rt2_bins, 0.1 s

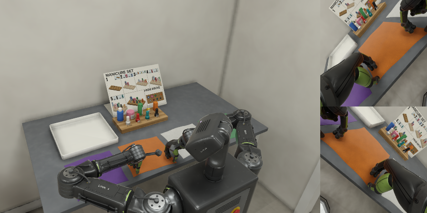R 414 -107 25, -1 0 -100, 99 16 -1, 23, tips 15 28 125, 24 66 126, 6 66 126, -10 40 66, -22 39 59. L 431 93 26, 1 0 -100, -95 31 -1, 24, tips 15 -27 124, 23 -66 126, 6 -67 125, -10 -40 66, -21 -39 60. Base. Camera -419 518 967, 72 -46 -51, -52 -86 5

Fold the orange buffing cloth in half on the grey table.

0 129 128 126 128 128 128 192 128 128 128 128 128 128 128 128 128 128 128 128 128 128 128 129 128 126 128 128 128 190 128 128 128 128 128 128 128 128 128 128 128 128 128 128 128 128 128 128
